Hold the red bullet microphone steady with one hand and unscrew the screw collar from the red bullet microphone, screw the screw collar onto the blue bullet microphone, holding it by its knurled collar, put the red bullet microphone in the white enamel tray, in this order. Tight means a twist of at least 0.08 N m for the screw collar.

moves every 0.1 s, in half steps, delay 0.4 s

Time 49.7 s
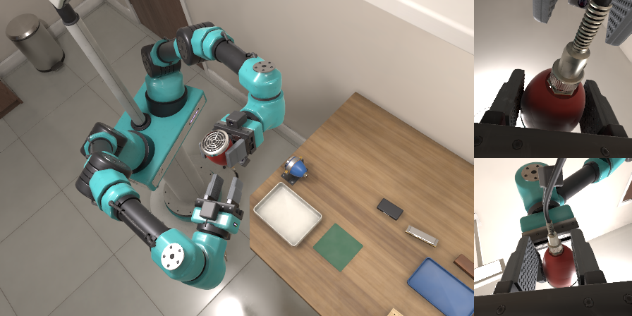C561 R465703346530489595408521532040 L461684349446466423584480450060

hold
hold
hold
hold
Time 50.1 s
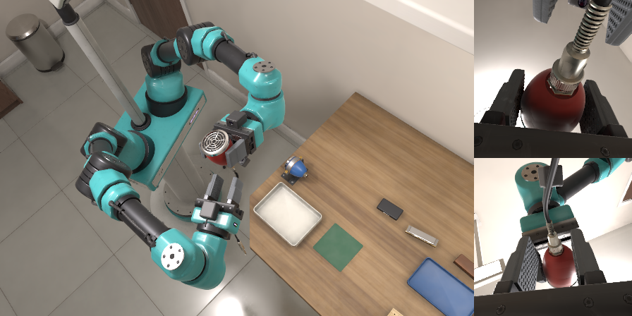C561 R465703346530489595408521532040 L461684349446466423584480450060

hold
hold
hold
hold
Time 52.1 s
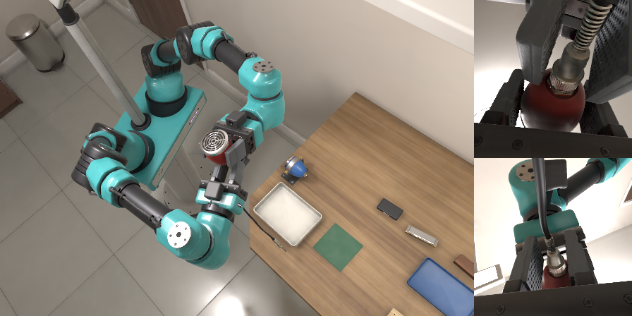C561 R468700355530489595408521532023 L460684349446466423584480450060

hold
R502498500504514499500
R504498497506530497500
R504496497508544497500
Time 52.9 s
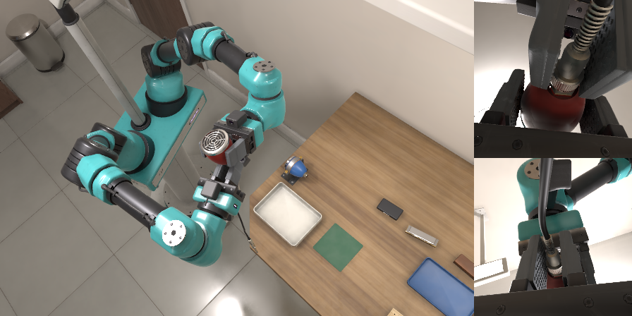C561 R468700355539486591412521542018 L460684349445467423584479450060

R505496493512556496500
R503496493512556496500 L498500500
R503496493511556494500
R503494493511554494500
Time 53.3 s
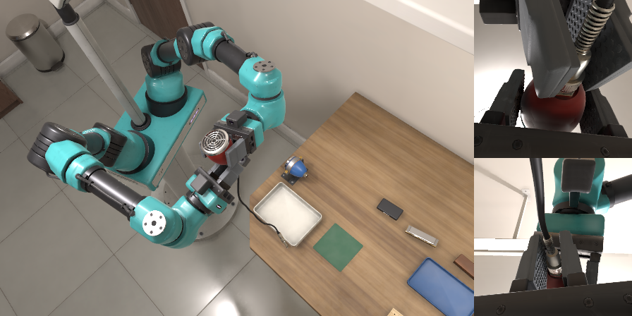C561 R469699354574477563440519578018 L461684349446466423584479450060

R503494493511554494500
R503496492509550495500
R501496494510546497500
R501496494510544497500
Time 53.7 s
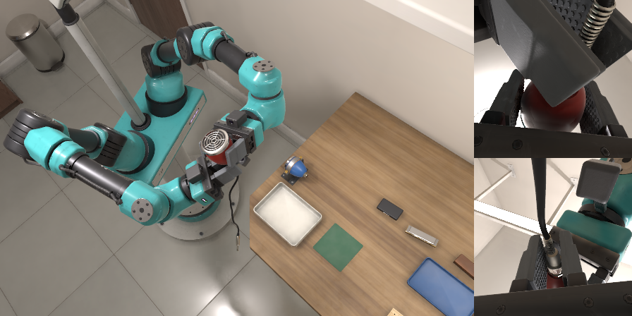C561 R470699353591471530474514595018 L461684349446467423584479450060

R501496494509542495500
R501496494508532497500
R499496496504520497500
R502496498502510498500
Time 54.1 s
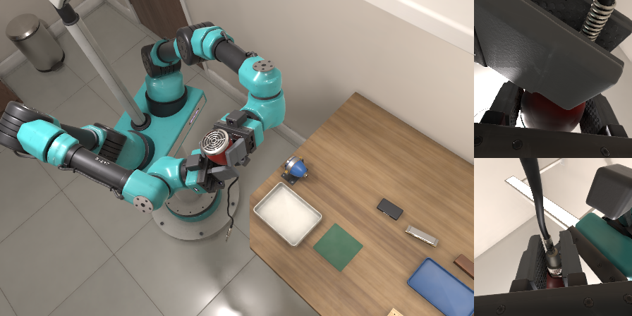C561 R470699352594467491512507599018 L461683349446467423584479450060

hold
hold
hold
R502496498500500500510
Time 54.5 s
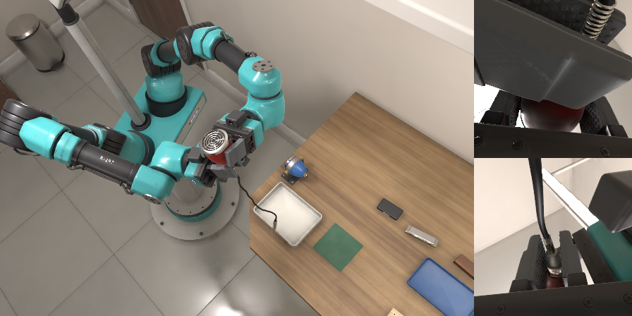C561 R469699351588466467536502593018 L460684349446467423584479450060

R502496498500500500506
R502496500
hold
R500498502498490500500
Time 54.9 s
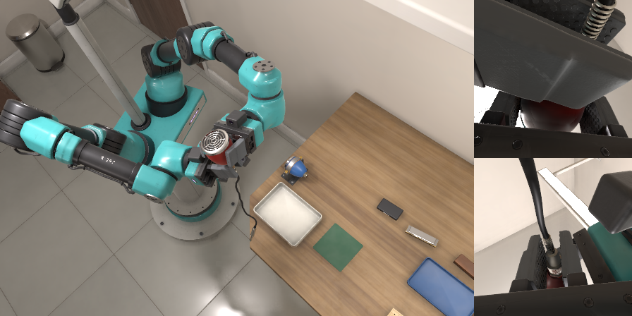C561 R470699351588466466537502593018 L461684349446467423584479450060

R501500504494472501500
R499502506492460503500
R501502506493454505500
R501502506491454505500
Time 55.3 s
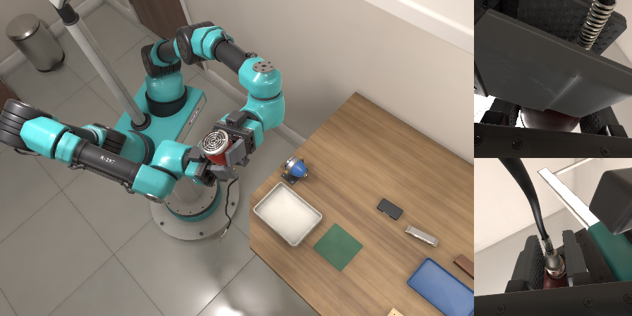C561 R470699351588466467536502593024 L460684349446466423584480450060

R501502506491454505500
R501502506491450505500
R499502508487436506500
R497502510485420508500
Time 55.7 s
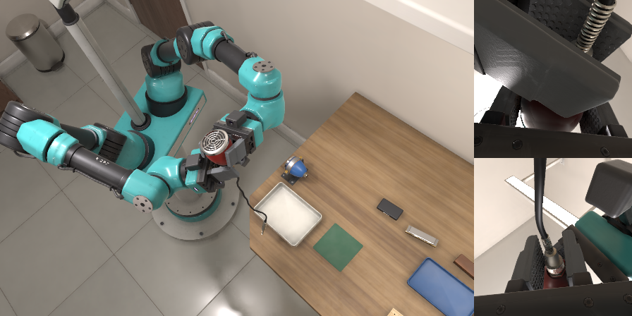C561 R470699352594467496507508599024 L460684349446466423584480450060

R495504509483414511500
R495506507483414509500
R495504507485420506500
R495504507487428506500
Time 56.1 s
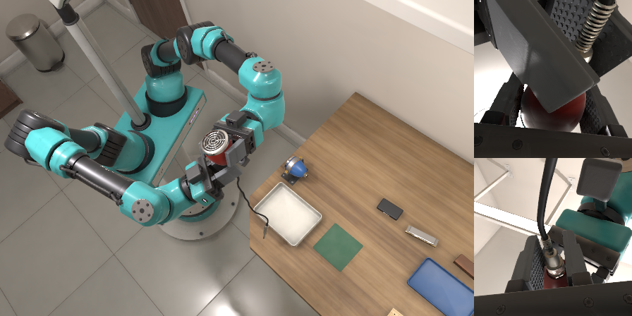C561 R470699353588472539464516592024 L460684349446466423584480450060

R493502505490448503500
R496502503494466503500
R496498503498482500500
hold
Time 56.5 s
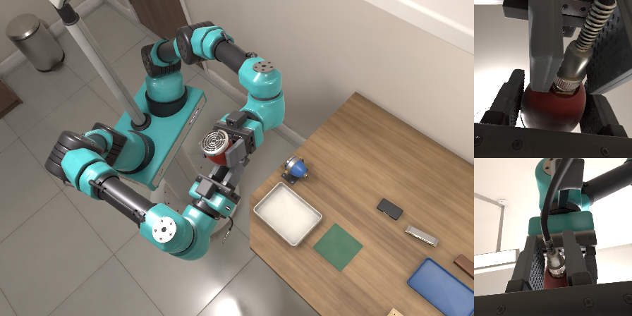C561 R468700355550485585417520552024 L460684349446466423584480450060

hold
hold
R502500500500500500476
hold
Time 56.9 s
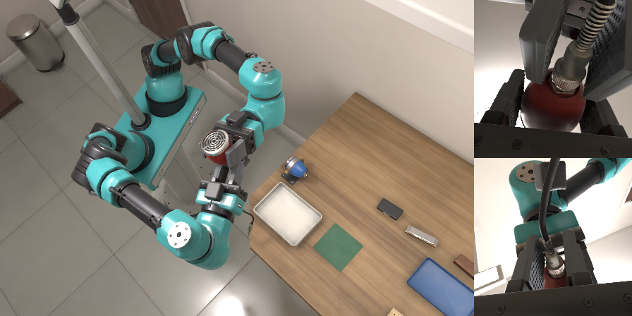C561 R467700355530489595407520532024 L460684349446466423584480450060

R500498502
hold
R500498500502504498500
R502498500504520497500
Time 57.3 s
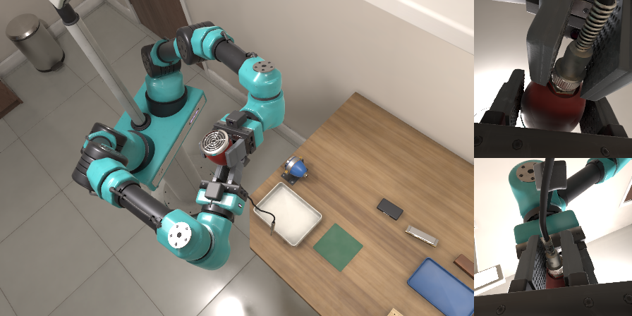C561 R468700355530489595407520532019 L460684349446466423584479450060

R504496499508538497500
R506494497511556494500
R507496495513570492500
R505494495513576494500
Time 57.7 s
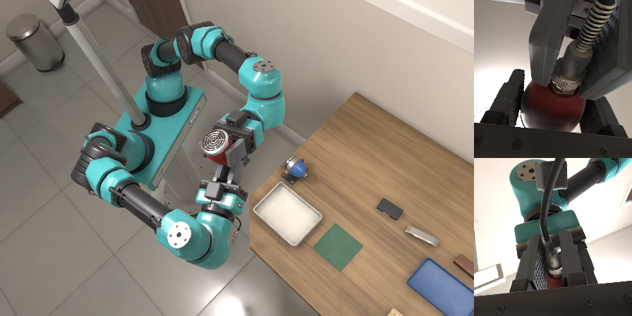C561 R468700355533488594409521535018 L461684349446467423584479450060

R505494493513576494500
R503494492515574494500
R503496492515574494500
R501496492513566494500
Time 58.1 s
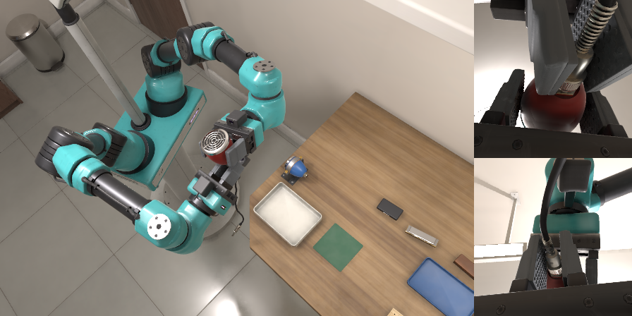C561 R469699355564479574429520567018 L461683349446466423584479450060

R499496494510556497500
R499496494510550497500
R499494496509546495500
R499496494507542495500
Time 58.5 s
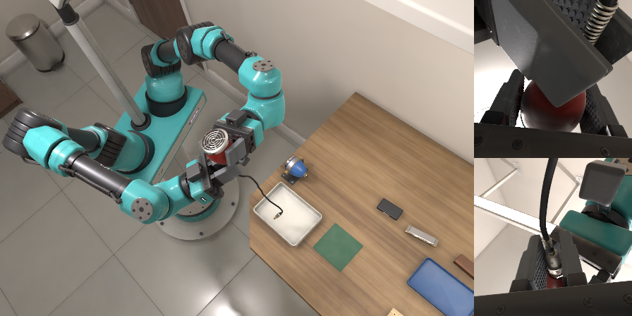C561 R470699353593469519484512598018 L460683349446467423584480450061

R499496496505534495500
R499496496504524497500
R500496498502514498500
R500496500502506498500
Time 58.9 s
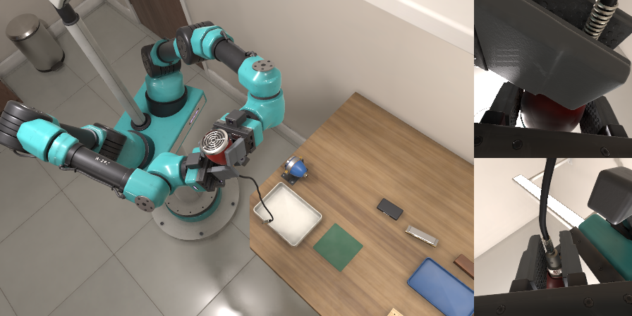C561 R470699351592466482521505598018 L460683349446467423584480450060

R500496500
hold
hold
hold
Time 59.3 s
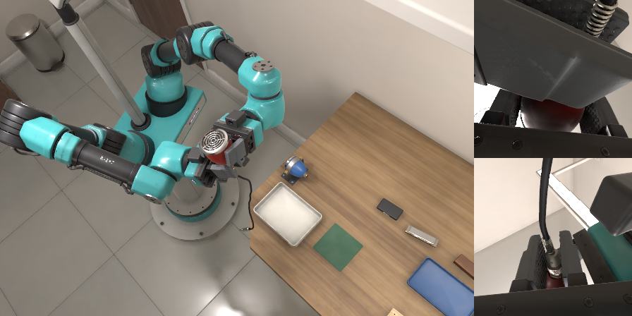C561 R469699351588466466536502593018 L460683349446467423584480450060

R500496500500500500500
R500494500
hold
R500494500
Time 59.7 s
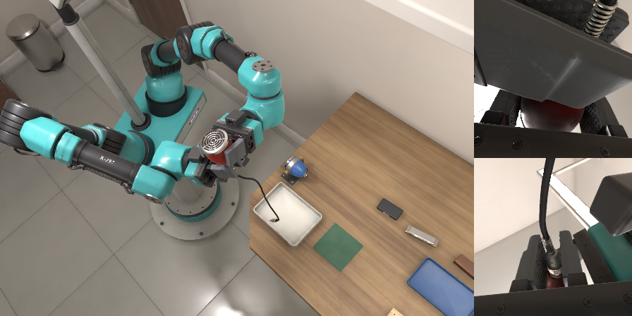C561 R469699351588466466536502593018 L460683349446467423584479450060

hold
hold
R500496500500500500510
R500496500500500500506
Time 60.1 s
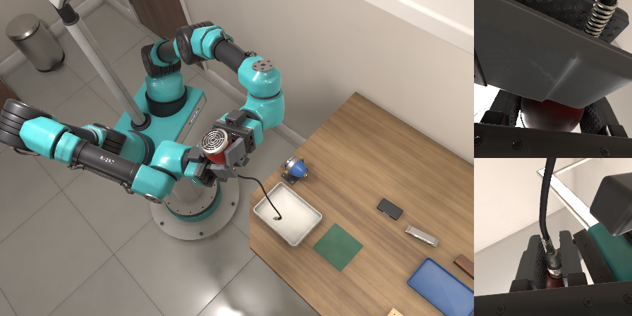C561 R469699351588466466536502593018 L460683349446466423584479450060

hold
hold
R502504502500492500500
R503504504496474501500
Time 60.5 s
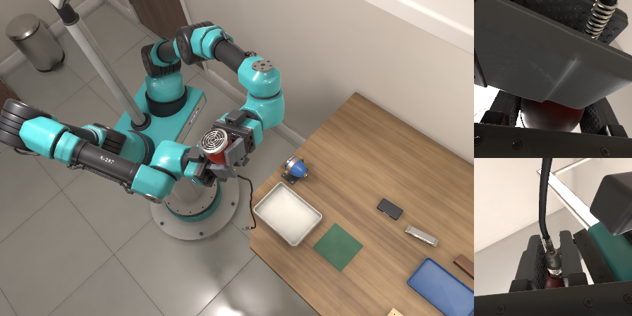C561 R469698351588466466536502593023 L460684349446467423584480450060

R503506506492462503500
R501504506491456505500
R501502506491454505500
R501502506491452505500
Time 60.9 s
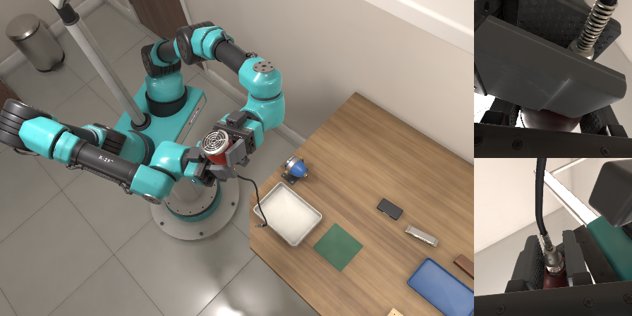C561 R470698351589465471532502595024 L460684349446466423584480450060

R501504506491450507500
R499500506487438508500
R499500510485422508500
R497504510483416509500
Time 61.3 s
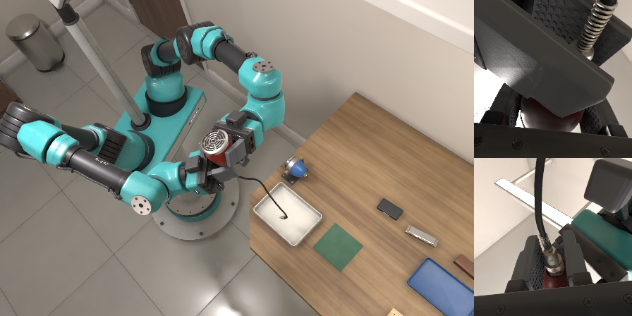C561 R470699352594467504499510600024 L460684349446466423584480450060

R495504509483414509500
R493504507485420508500
R493504505487426506500
R495502505490444503500
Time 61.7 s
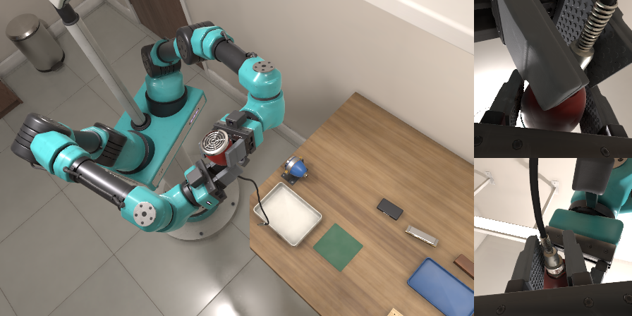C561 R469698354581475552451517585024 L460684349446466423584480450060

R498502502494466503500
R496498503498482500500
R500500502500492498500
hold
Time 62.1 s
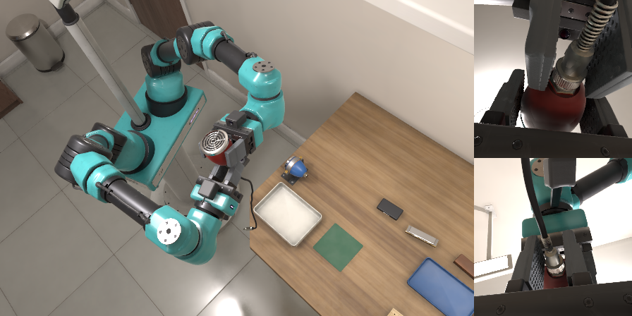C561 R468699355546486588415520548024 L460684349446466423584480450060

hold
hold
hold
hold
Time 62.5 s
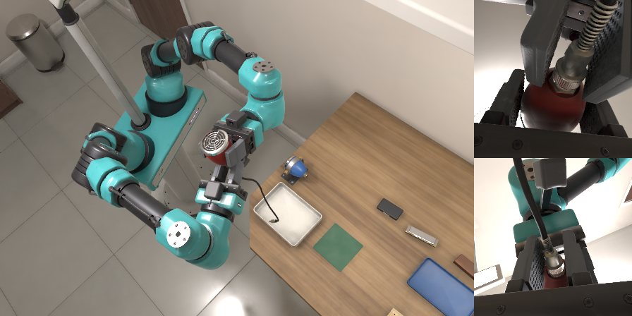C561 R468699355530489595408521532024 L460684349446466423584480450060

R500502500
hold
hold
hold
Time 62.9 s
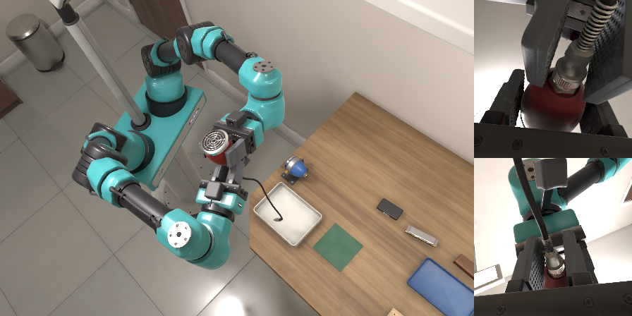C561 R468699355530489595408521532024 L460684349446466423584480450060

R500500500500500500476
hold
hold
hold
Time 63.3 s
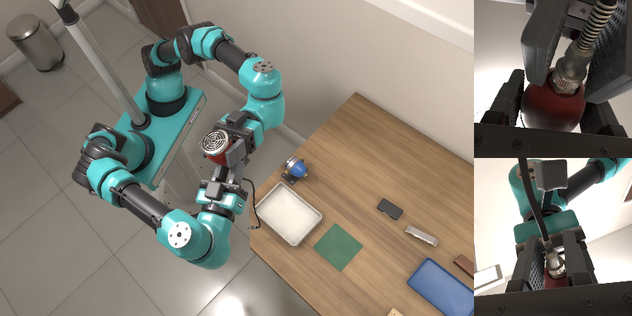C561 R468700355530489595408521532024 L460684349446466423584480450060

hold
R502500500502512500500
R504498497506530497500
R504496497509550495500 L498498500500500498500
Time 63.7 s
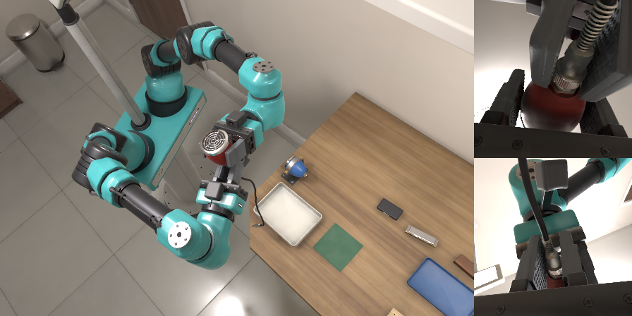C561 R468700355530489595408521532018 L460684349446466423584480450060

R505496495513566494500
R505496495515574494500
R505498493515576494500
R503498492515576494500
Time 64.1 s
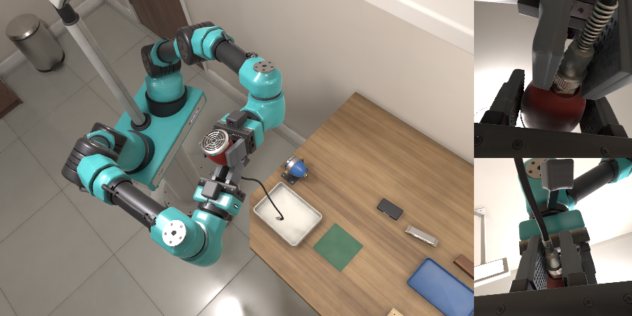C561 R468699355544485589414521546018 L461684349446466423584480450060

R503498490515576494500
R501498492513570494500 L500500498
R499500492512560496500
R497498494512552496500
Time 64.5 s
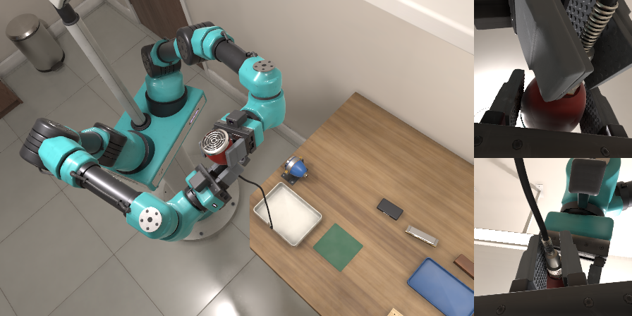C561 R470699354582474551452518586018 L461684349445467423584480449060

R497498494510548497500
R497498494508544497500
R497498496508540497500
R497500496506530497500
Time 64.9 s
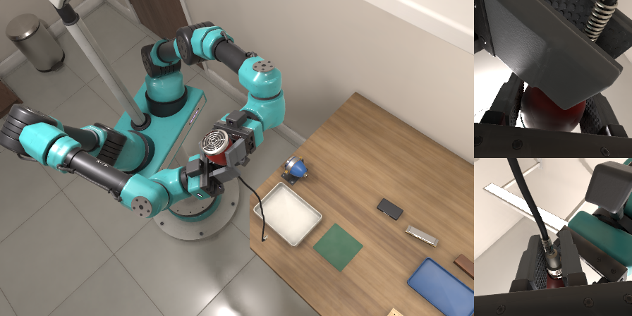C561 R470699352594468508495510599018 L460684349445467423584480449060

R498500498504520497500
R498498500502510498500
hold
R498498500
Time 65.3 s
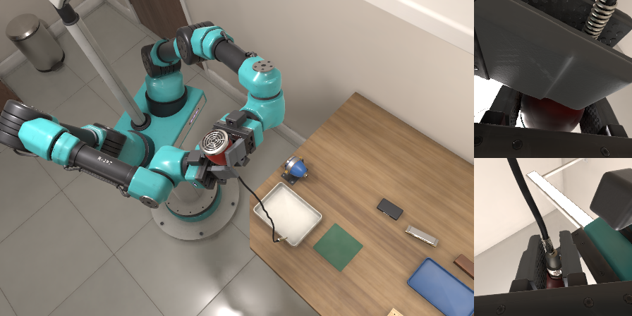C561 R470699351590466472530503595018 L460684349446467423584480450060

hold
R498498500500500500510
R498498500500500500506
hold
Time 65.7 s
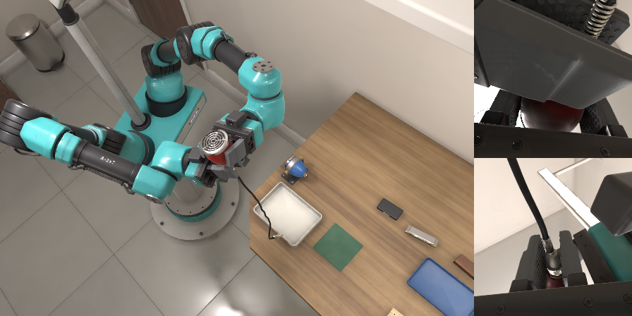C561 R470699350588466466537501593018 L460684349446467423584480450060

R500500500
R500500502498496498500
R503498504496482501500
R503498504494466503500
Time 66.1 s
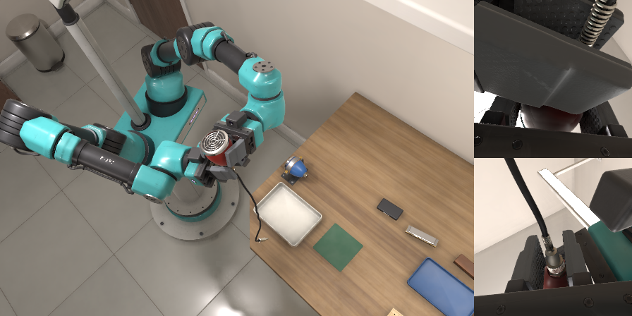C561 R469699350588466466537501593024 L460684349446467423584479450060

R503500504492458503500
R503502504491454505500
R501502506491454505500
R501502506491454505500
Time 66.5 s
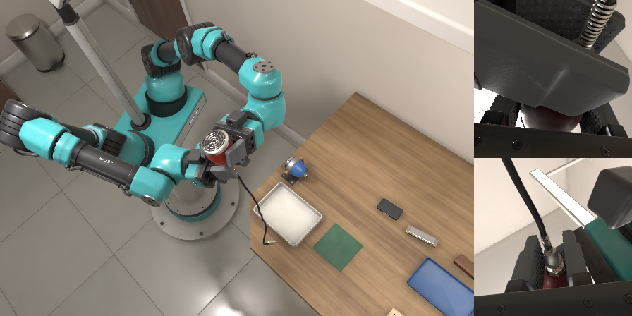C561 R470699351591466475528503596024 L461684349446467423584479450060

R501500508489442506500
R499500510485426508500
R496504511483416511500
R493504509483414509500
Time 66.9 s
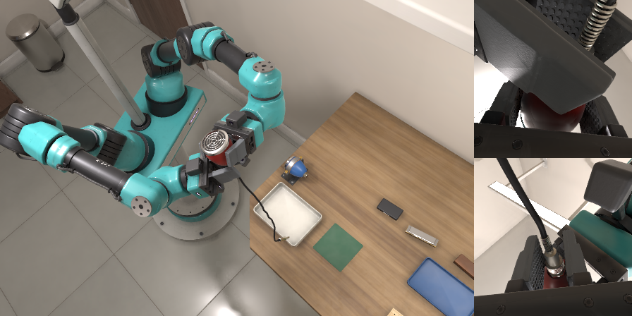C561 R470699352594468509494510599024 L461684349446467423584479450060

R493504507485418508500
R495504507487424506500
R495502507488438504500
R497502505492456503500
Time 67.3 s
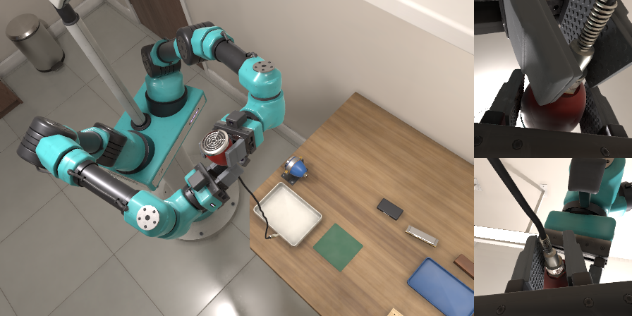C561 R469699354580475554449518584024 L460684349446467423584479450060

R496498503496474501500
hold
R500500502
hold
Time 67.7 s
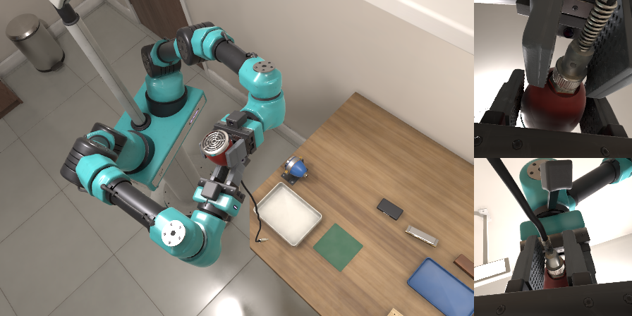C561 R468700355538488592410520539024 L461684349446467423584479450060

hold
hold
R500500500500500500476
hold
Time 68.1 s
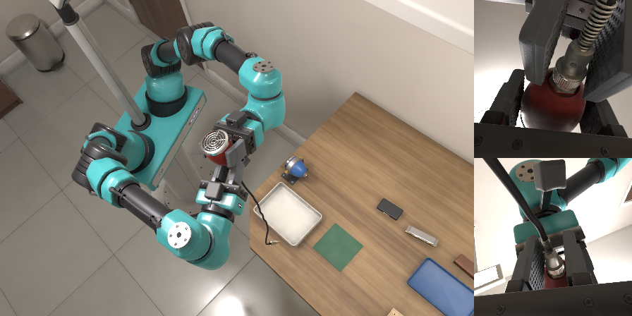C561 R468700355531489595408521532024 L461684349446467423584479450060

hold
R500498500
R500498500500504500500
R502498498504520497500
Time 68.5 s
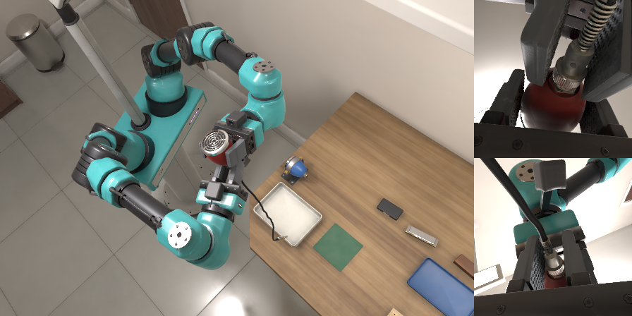C561 R468700355531489595408521532019 L460684349446467423584479450060

R504498497509540495500
R506496497511558494500
R505496495513570494500
R505496493515576494500
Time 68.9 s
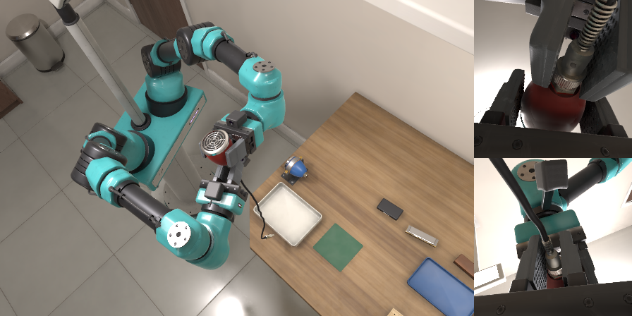C561 R468700355532489594408521533018 L461684349446467423584479450060

R505496491515576494500
R503496492515576494500
R501496490515576494500
R501498492514566496500
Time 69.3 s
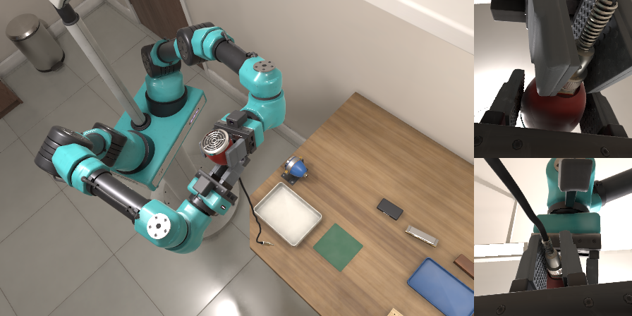C561 R469699354570478568435520573018 L461684349445466423584480449060

R499498492512554496500
R499498494510548497500
R499496494510546497500
R497496494507544495500
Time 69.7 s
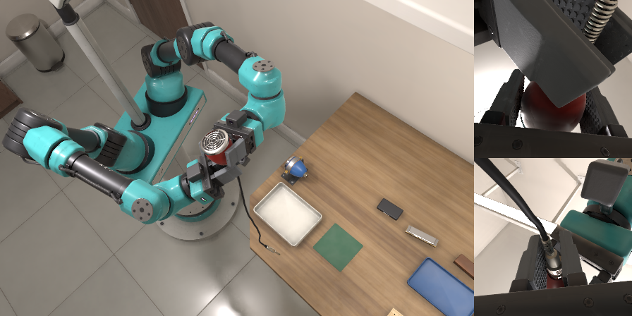C561 R470699352593469518485512598018 L460684349445467423584480449061

R497498496506536497500
R497498496504524497510
R498498498502512498506
hold
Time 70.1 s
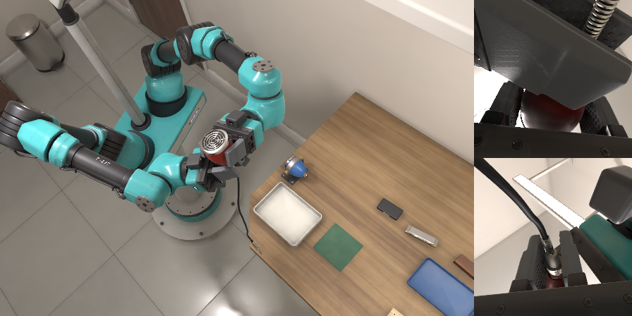C561 R470699351592466482521505598018 L460684349446467423584479450060

R503500504498490500500
R503500506494472503500
R501502506492460503500
R501502504492454503500
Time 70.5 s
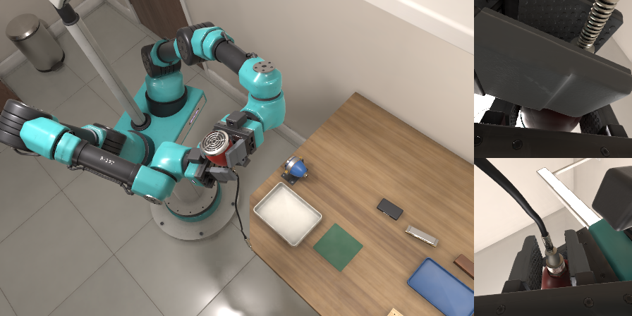C561 R469699350588466467536502593025 L460684349446467423584479450060

R503502504491452505500
R501500506491454507500
R501500506491450505500
R499500508487434506500
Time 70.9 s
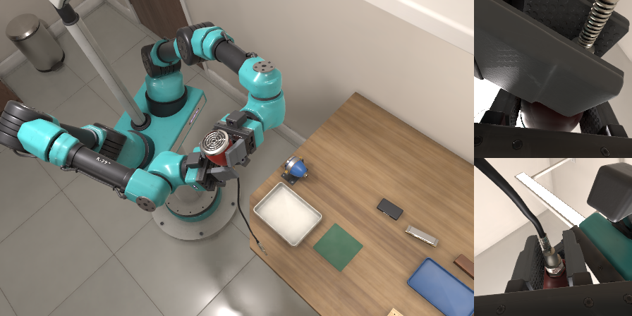C561 R470699351592466483520506598024 L460684349446467423584479450060

R497504510483420509500
R496504511483414511500
R495504509483414509500
R493504507485422506500
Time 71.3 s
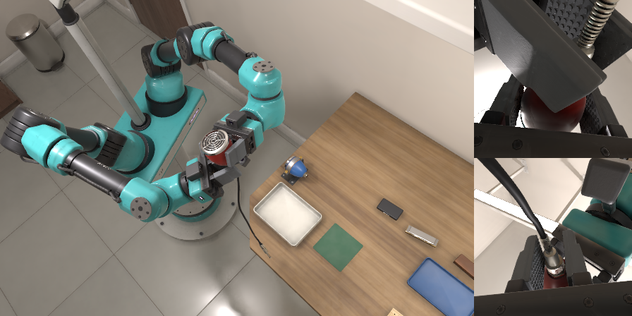C561 R470699352593469520483512598024 L460684349446467423584479450060

R493504505487430506500
R495502505491448505500
R499502504496470503476
R499498504500484498500
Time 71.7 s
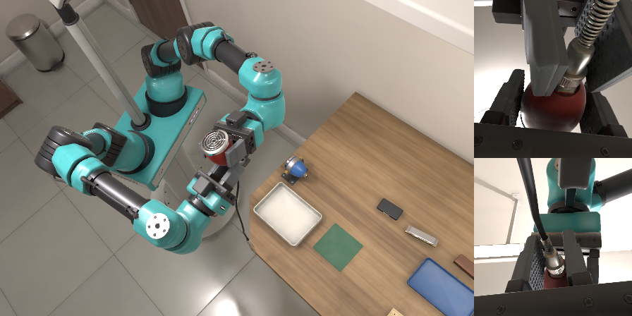C561 R469699354560482578424520562024 L461684349446467423584479450060

R500500502500494498500
hold
hold
hold
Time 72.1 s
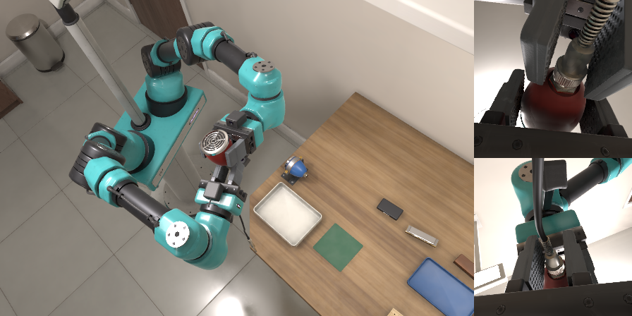C561 R468700355533489594408520535024 L460684349446467423584479450060

hold
hold
hold
R502498500504514497500
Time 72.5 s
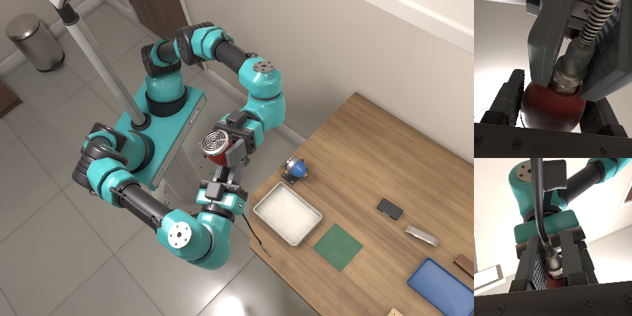C561 R468700355530489595408521532019 L460684349446467423584479450060

R504496497508534497500
R504496497511554494500
R505496495513568494500
R505496493513576494500
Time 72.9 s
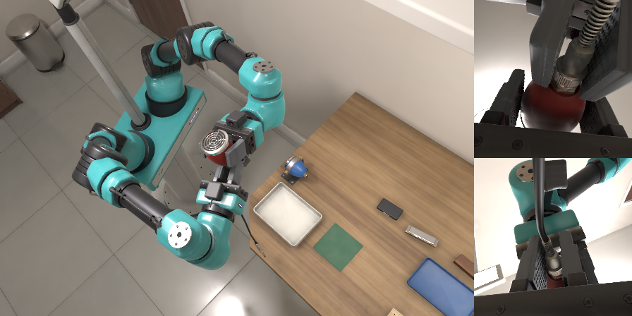C561 R468700355531488594408521533018 L461684349446467423584479450060

R505496491515578494500
R503498492515576494500
R501496492515576494500
R501498492513568494500
